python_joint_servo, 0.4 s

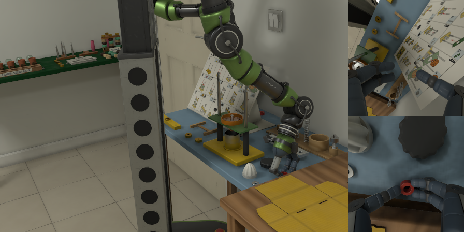R joints -9 6 45 -22 -86 -27, 347 -221 3, 0 0 -100, 72 70 0, 17, tips 0 -17 129, 12 17 131, -12 17 131. L joints -36 -41 133 -40 -95 -87, 220 207 281, 0 0 -100, 50 86 0, 37, tips 0 27 129, 12 -28 130, -12 -26 131. Torso joints 837. Base. Camera 59 -1466 732, -5 93 -37, 100 2 -7
right.servo_j([-0.153, 0.109, 0.783, -0.383, -1.498, -0.471])
right.gripper.move(0.017)
right.move_thumb(0.000, -0.017, 0.129)
right.move_index(0.012, 0.017, 0.131)
right.move_middle(-0.012, 0.017, 0.131)
left.servo_j([-0.621, -0.709, 2.317, -0.693, -1.660, -1.524])
left.gripper.move(0.037)
left.move_thumb(0.000, 0.027, 0.129)
left.move_index(0.012, -0.028, 0.130)
left.move_middle(-0.012, -0.026, 0.131)
torso.move(0.837)
base.move(0.000, 0.000, 0.000)

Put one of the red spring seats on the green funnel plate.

right.servo_j([-0.153, 0.043, 0.959, -0.382, -1.601, -0.511])
right.gripper.move(0.002)
right.move_thumb(0.000, -0.013, 0.128)
right.move_index(0.012, 0.013, 0.129)
right.move_middle(-0.012, 0.014, 0.130)
left.servo_j([-0.621, -0.710, 2.318, -0.694, -1.660, -1.523])
left.gripper.move(0.036)
left.move_thumb(0.000, 0.028, 0.129)
left.move_index(0.012, -0.026, 0.130)
left.move_middle(-0.012, -0.025, 0.131)
